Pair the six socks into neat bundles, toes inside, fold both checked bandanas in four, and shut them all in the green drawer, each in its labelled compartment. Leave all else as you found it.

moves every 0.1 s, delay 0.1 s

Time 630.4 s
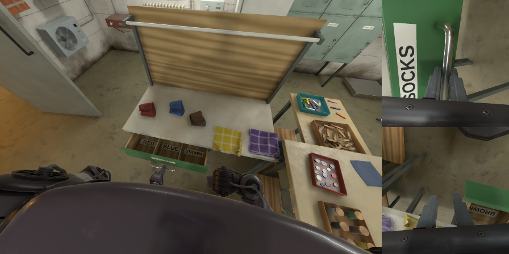C556 R529661282517597520402518494024e566619203 L451711312519546587491589455012e409614269 E512556

L494500471
L494500471
L495500472
L495500475
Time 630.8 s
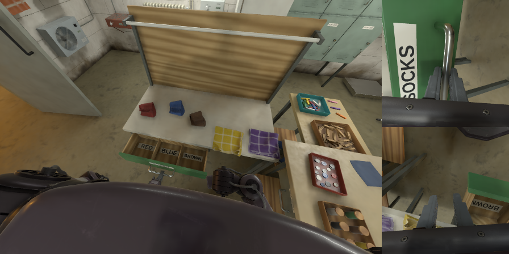C556 R529661282517597520402518494024e566619203 L449711303519546587491589455012e408615264 E512556

L496500478
L497500482
L498500485
hold
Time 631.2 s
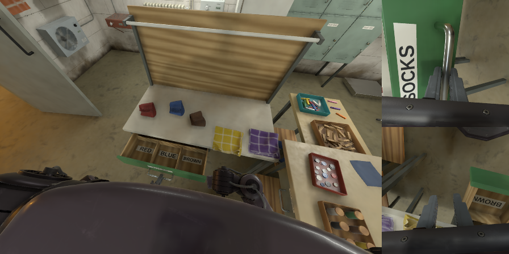C556 R529661282517597520402518494024e566619203 L448711298519546587491589455012e408615262 E512556

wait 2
L499500490
L498500488
L497500484
L497500481
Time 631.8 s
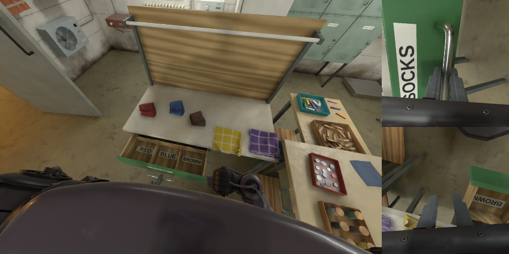C556 R529661282517597520402518494024e566619203 L448711298519546587491589455012e408616261 E512556

L496500478
L495500475
L495500473
L495500473
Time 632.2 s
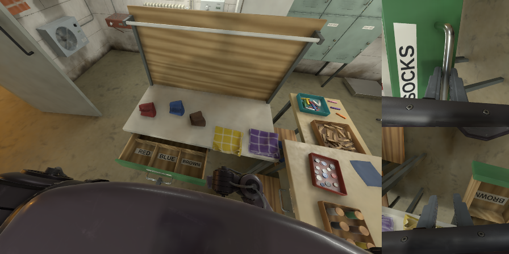C556 R529661282517597520402518494024e566619203 L446711292519546587491589455012e409616258 E512556

L495500473
L495500474
L495500474
L495500473
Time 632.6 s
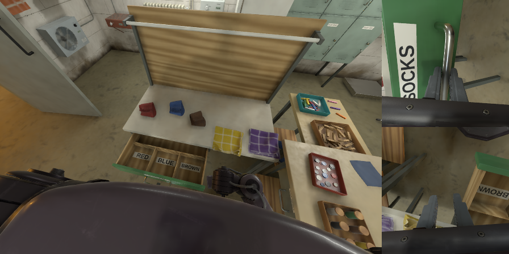C556 R529661282517597520402518494024e566619203 L445711285519546587491589455012e407616250 E512556

L495500473
L495500473
L496500475
L496500476499500501500
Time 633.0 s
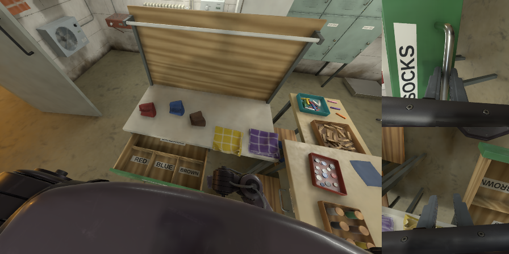C556 R529661283517597520402518494024e566619203 L443711278519546587491589455012e406616242 E512556

L497500479
L498500483
L498500487
L499500489
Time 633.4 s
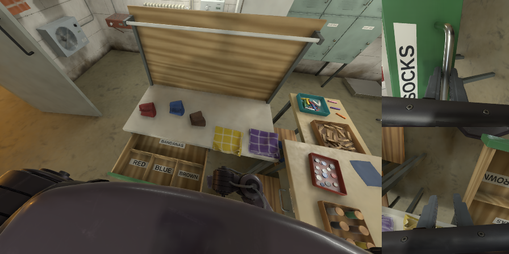C556 R529661283517597520402518494024e566619204 L442711273519546587491589455012e407615237 E512556

hold
hold
Le497497491
L499500489
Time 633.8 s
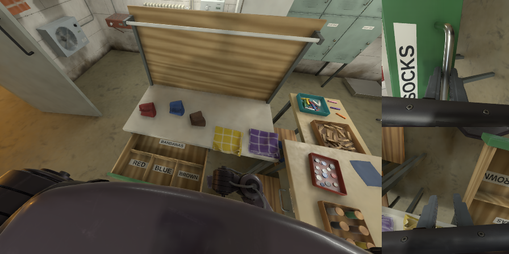C556 R529661283517597520402518494024e566619204 L442711272519546587491589455012e407615237 E512556

L499500487
L498500486e499498491
L498500485e499497489
L498500484e499498490
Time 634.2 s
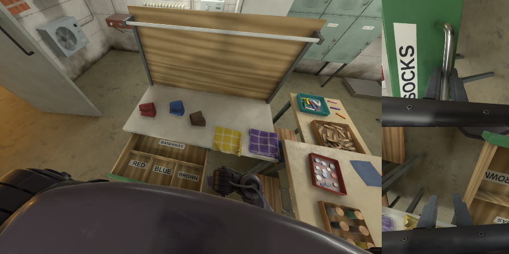C556 R529661283517597520402518494024e566619204 L442711271519546587491589455012e406615234 E512556

L498500484e500498491
L498500485e500498492
L498500485e500498492
L498500485e500498492
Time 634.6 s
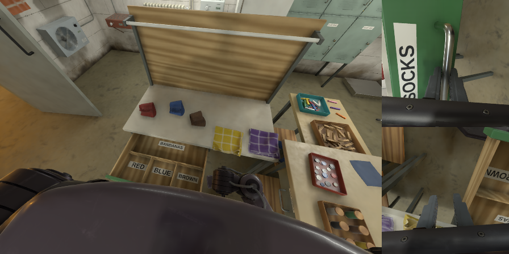C556 R529661283517597520402518494024e566619204 L441711269519546587491589455012e407614231 E512556

L498500485e500498491
L498500485
L498500484
L498500484
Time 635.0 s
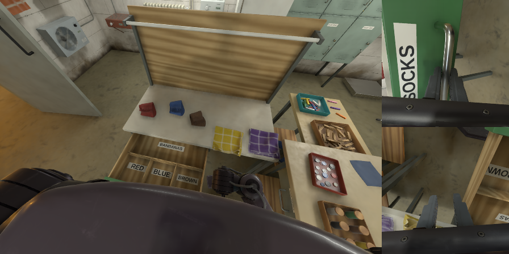C556 R529661283517597520402518494024e566619204 L441711266519546587491589455012e407614229 E512556

L499500485
L499500485e501497490
L499500485e501496489
L498500485e501497491
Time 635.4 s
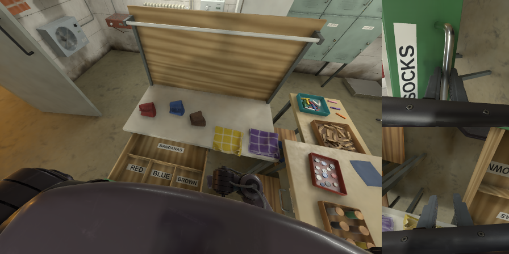C556 R529661283517597520402518494024e566619204 L440711264519546587491589455012e408613226 E512556

L498500485e501498492
L498500485e501498492
L498500484e501498492
L498500484e501498492
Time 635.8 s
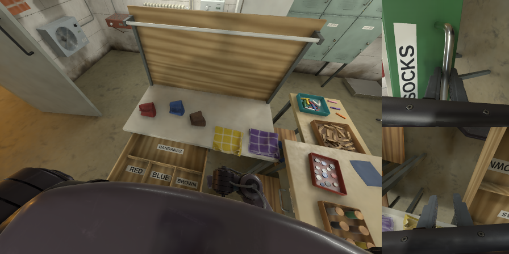C556 R529661283517597520402518493024e566619204 L439711261519546587491589455012e409613224 E512556

L499500485e502497492
L499500485e502497492
L499500485e502497491
L499500484
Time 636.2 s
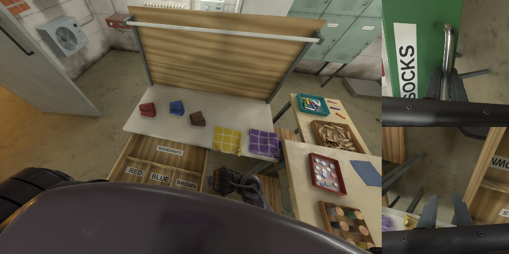C556 R529661283517597520402518494024e566619204 L439711259518546587491589455012e410612221 E512556

L499500484
L499500485
L499500485
L499500484
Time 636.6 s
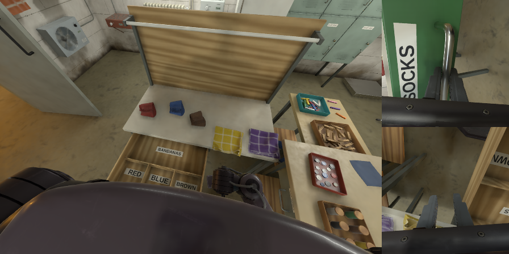C556 R529661283517597520402518494024e566619204 L438711256518546587491589455012e411612220 E512556

L499500484e502496490
L499500485e502496489
L499500485
L499500484
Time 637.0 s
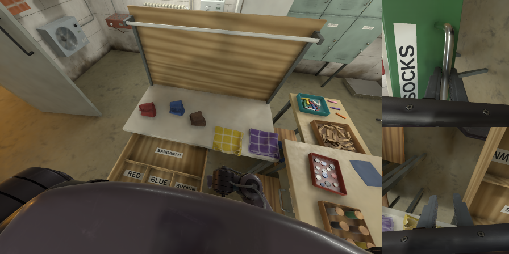C556 R529661283517597520402518494024e566619204 L438711254518546587490589455012e412611217 E512556

L499500485
L499500485
L499500485
L498500483e503496490
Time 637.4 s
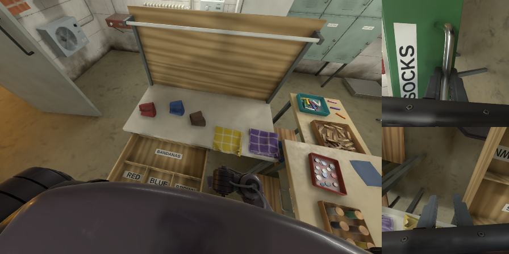C556 R529661283517597519402518494024e566619204 L438711252518546587491589455012e414611215 E512556

L498500480e503495488
L498500479e504496490
L497501478e503496491
L500501499499500500500e492499503
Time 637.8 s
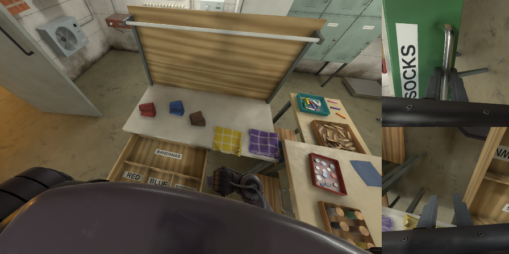C556 R529661282517597519402518494024e566619203 L437710250518544588491590457012e416611213 E512556

L501502501e490499505
Le495499503
hold
hold
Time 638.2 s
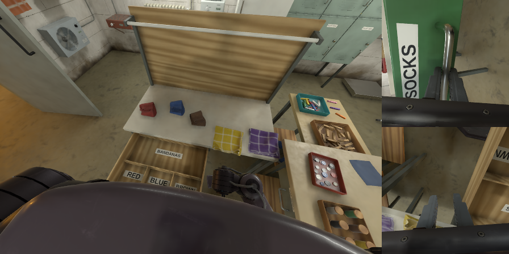C556 R529660283517597520402518494024e566619205 L438710252518545588491590456012e414611215 E512556

hold
L500500501500500500500
hold
hold
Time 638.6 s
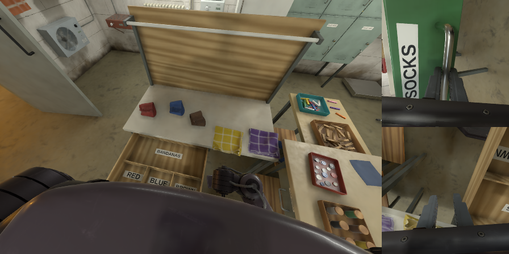C556 R529660283517597520402518494024e566619205 L437710252518545588491589456012e414611214 E512556

hold
L500500500
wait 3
R500500500500500500531 L500500500500500500528
L501502500499501501500
L501503500498501501500
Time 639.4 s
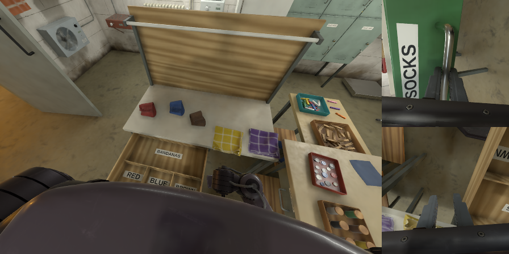C556 R529660283517597520402518494024e566619205 L437710251518545588491589456012e415611214 E512556

hold
L502503500498501500500
L501501501
hold
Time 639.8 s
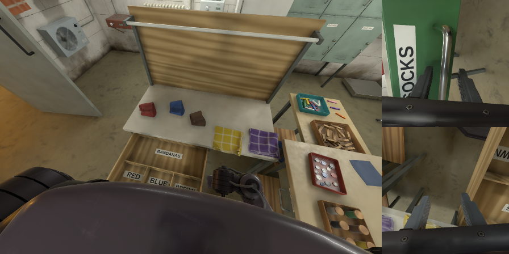C556 R529660283517597520402518494048e566619205 L438711251519547586490589455039e413610215 E512556

hold
hold
Le500498496
L500499500
L500499499
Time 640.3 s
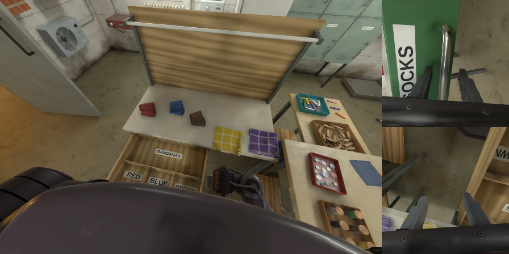C556 R529660283517597520402518494055e566619204 L438711252519547586490588454040e412610215 E512556

L500499498e501498495
L500498495e501496493
L499496493e500496492
L498494490e498495491
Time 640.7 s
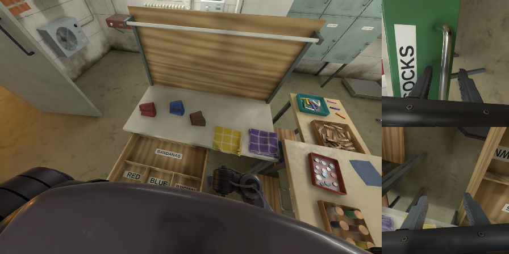C556 R529661283517597520402518494055e566619205 L438710251519547586490588454040e412609213 E512556

L497493487e498493489
R501499500500501500500 L496492486e497490487
R502499501500502501500 L496490488e494488489
R502499502501504502500 L496487491498500501500e484484491
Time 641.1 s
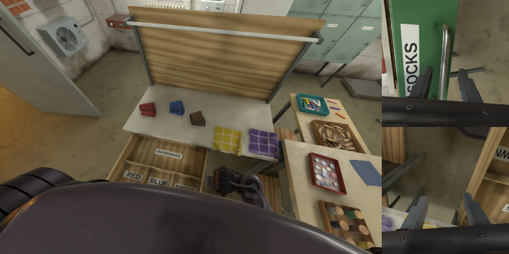C556 R529660283517597520402518494055e566619204 L436707245519547586490588454040e411605208 E512556

R503499502501507503500 L496484495496500501500e474479494
R506498504501510504500 L495480499495500501500e467477501
R506498505501512506500 L495478502494500501500
R506497505502513506500 L495477504493500502500
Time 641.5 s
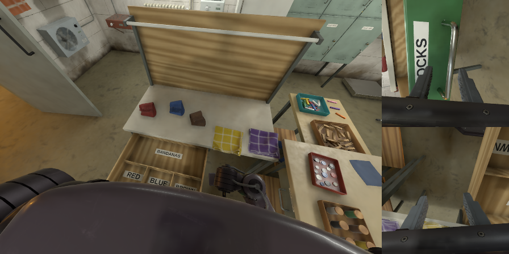C556 R530660284514597519401514504055e564619203 L434700243518551584489586450040e401597206 E512556

R507497505502513506500 L495476505494500502500e468479516
R508497505502514506500 L495475504494500501500e471480518
R508497505502514506500 L495475504493499501500
R508497506502513506500 L496477506493499501500
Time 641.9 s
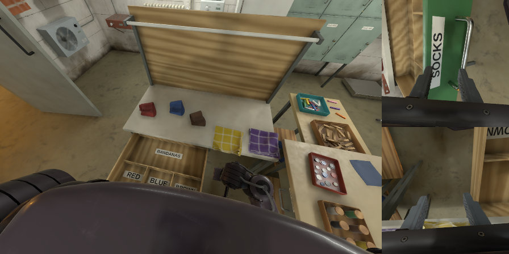C556 R533659287509598519403504525055e561618199 L432690244517560578487580441040e386586212 E512556

R508497506501513506500 L497479508493500501500
R509497506501514505500 L499483513493500502500
R510496507501515504500 L502487519493500502500e485490526
R512496508501515504500 L505490524493500501500e487494530
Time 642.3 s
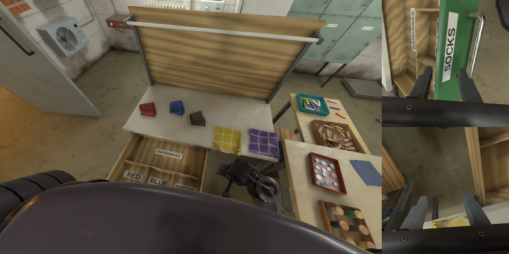C556 R537657289504598520411495545055e554617197 L430681248515569570486572432040e377578221 E512556

R513495509501514503500 L506493527493500501500e489495529
R513495509501514503500 L507495529493500502500e491496530
R513494509501515503500 L507496529493500502500e492495530
R513495509501515503500 L507496529493500502500
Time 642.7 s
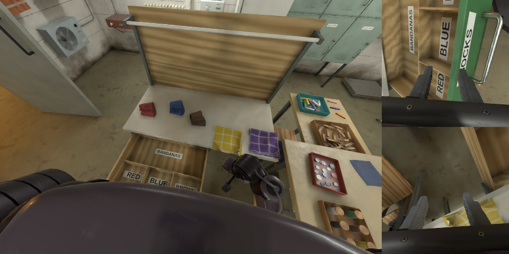C556 R542655293504598520423490563055e548618198 L432678260513577562484564424040e372575233 E512556

R513495509501515503500 L507495528493500502500
R513495509501515503500 L507495528492500501500
R514495509501514503500 L507495529492500501500
R513495509501514503500 L507495530493500501500
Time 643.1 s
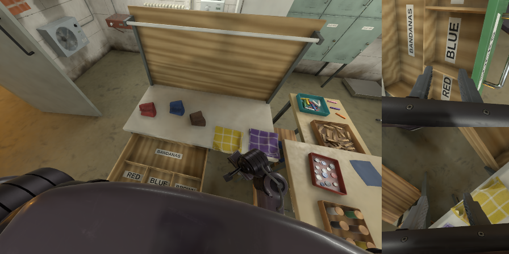C556 R547653297504598520440486579055e543619201 L435676272511584553483554418040e369572244 E512556

R513494508501515502500 L507495529493500501500
R513494508500515502500 L508494528492500501500
R513495508500514503500 L509491529492500502500
R511495508501513503500 L510488529493501502500
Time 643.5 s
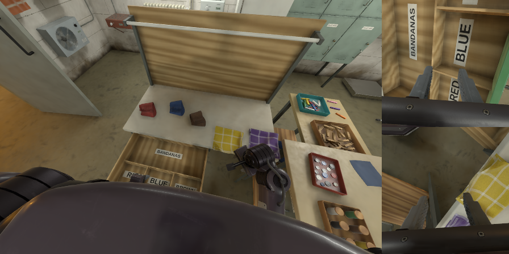C556 R552651301504598520460483590055e541620206 L438674286510590543482544412040e368566254 E512556

R510495508500513503500 L511486527493501501500
R509496507500512502500 L511485525494500501500
R509496507500511502500 L510484525494500501500
R509495506500511502500 L511483525493500501500e508526509
